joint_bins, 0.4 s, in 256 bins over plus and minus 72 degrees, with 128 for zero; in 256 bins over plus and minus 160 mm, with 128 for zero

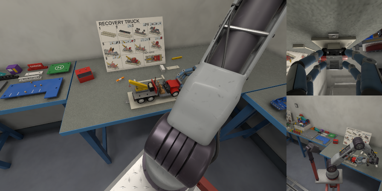R joints 84 39 109 31 87 109, 483 -342 861, 44 75 -50, -86 51 0, 55, tips 18 -36 147, 18 35 147, -18 30 148, -18 -29 148. Torso joints 300. Base. Camera 299 134 1271, 48 -48 -73, -71 -70 0

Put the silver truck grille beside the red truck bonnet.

128 130 128 128 126 127 113 128 128 128 128 128 128 128 128 128 128 128 128 128 128 128 128
